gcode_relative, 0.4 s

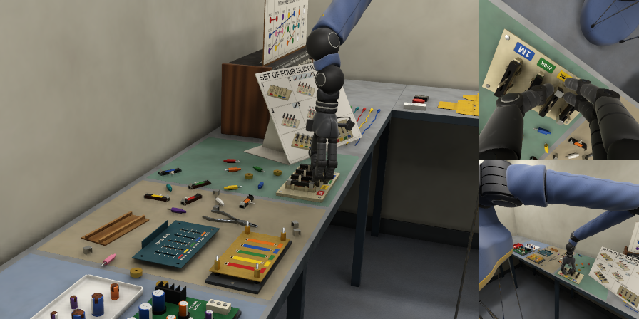R 391 -512 894, 7 5 -100, 1 100 5, 18, tips 0 -21 177, 15 19 178, -15 20 179. Base. Camera 902 998 1465, -18 -93 -32, -98 18 2

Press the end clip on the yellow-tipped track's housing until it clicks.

G91 G1 X0.1 Y3.4 Z16.9 A-3.3 B0.4 C6.6 S18.2
